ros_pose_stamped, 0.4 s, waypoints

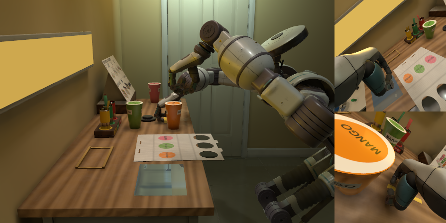R 706 -193 853, 0 0 -100, 100 -5 0, 9, tips 24 38 133, 26 78 135, 9 55 90. L 638 329 1112, 0 -1 -100, -99 17 0, 0, tips 24 -48 133, 28 -65 135, 9 -55 86. Base. Camera 693 1539 1359, 0 -97 -25, -100 0 -1
right_pose: {position: {x: 0.7060, y: -0.1929, z: 0.8534}, orientation: {x: -0.723, y: -0.690, z: 0.001, w: 0.002}}
right_gripper: {position: 0.0086}
right_thumb: {thumb_x: 0.0241, thumb_y: 0.0377, thumb_z: 0.1331}
right_index: {index_x: 0.0262, index_y: 0.0783, index_z: 0.1350}
right_middle: {middle_x: 0.0089, middle_y: 0.0551, middle_z: 0.0900}
left_pose: {position: {x: 0.6380, y: 0.3293, z: 1.1123}, orientation: {x: 0.646, y: -0.763, z: 0.001, w: 0.004}}
left_gripper: {position: 0.0000}
left_thumb: {thumb_x: 0.0238, thumb_y: -0.0484, thumb_z: 0.1326}
left_index: {index_x: 0.0278, index_y: -0.0652, index_z: 0.1349}
left_middle: {middle_x: 0.0087, middle_y: -0.0547, middle_z: 0.0858}
base: {forward: 0.0000, left: 0.0000, turn_left: 0.000}

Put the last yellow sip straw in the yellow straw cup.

right_pose: {position: {x: 0.7061, y: -0.1929, z: 0.8500}, orientation: {x: -0.723, y: -0.690, z: 0.001, w: 0.002}}
right_gripper: {position: 0.0117}
right_thumb: {thumb_x: 0.0242, thumb_y: 0.0356, thumb_z: 0.1334}
right_index: {index_x: 0.0255, index_y: 0.0812, index_z: 0.1354}
right_middle: {middle_x: 0.0089, middle_y: 0.0546, middle_z: 0.0929}
left_pose: {position: {x: 0.6380, y: 0.3292, z: 1.1122}, orientation: {x: 0.646, y: -0.763, z: 0.001, w: 0.004}}
left_thumb: {thumb_x: 0.0242, thumb_y: -0.0497, thumb_z: 0.1320}
left_index: {index_x: 0.0286, index_y: -0.0634, index_z: 0.1344}
left_middle: {middle_x: 0.0086, middle_y: -0.0547, middle_z: 0.0857}
base: {forward: 0.0001, left: -0.0002, turn_left: 0.000}
